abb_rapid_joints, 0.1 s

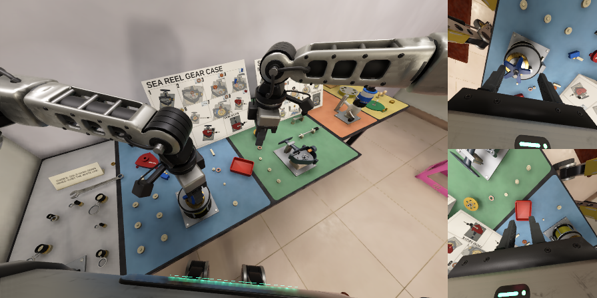R joints 99 27 -102 98 -83 81 -19, 441 -79 982, 0 0 -100, -100 2 0, 28. L joints 90 38 -102 133 -99 81 47, 288 106 932, 0 0 -100, 76 65 0, 68. Torso joints 439. Base. Head 4 50. Camera 117 6 1308, 64 5 -77, 7 -100 0
T_ROB_R: MoveAbsJ [99.2,26.7,-102.1,97.6,-82.9,81.1,-19.4], vmax, fine, tool0;
T_ROB_R: g_MoveTo 27.6;
T_ROB_L: MoveAbsJ [89.8,38.1,-102.1,133.2,-98.8,81.2,46.7], vmax, fine, tool0;
T_ROB_L: g_MoveTo 68.0;
Set_torso [439.2];
Set_base [0.0,0.0,0.0];
Set_head [4.0,50.1];

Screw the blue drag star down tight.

T_ROB_L: MoveAbsJ [89.3,36.7,-102.1,133.3,-99.0,81.5,49.8], vmax, fine, tool0;
Set_base [0.0,0.1,0.0];
